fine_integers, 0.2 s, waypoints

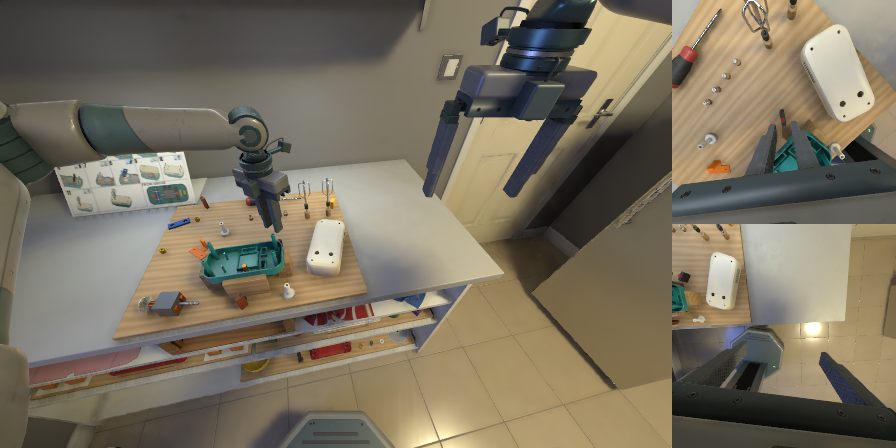R 451 -225 1194, 0 0 -100, 0 -100 0, 128. L 584 174 980, 0 0 -100, -49 -87 0, 26. Base. Camera 138 0 1407, 73 0 -69, 0 -100 0
45148,-22475,119356,-31414,19,37,12800,58381,17368,97962,30379,-7919,-25,2568,0,0,0

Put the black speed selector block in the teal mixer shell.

45156,-22486,119346,-31417,18,23,12800,58387,17540,96576,30480,-7521,-41,2568,1,1,2
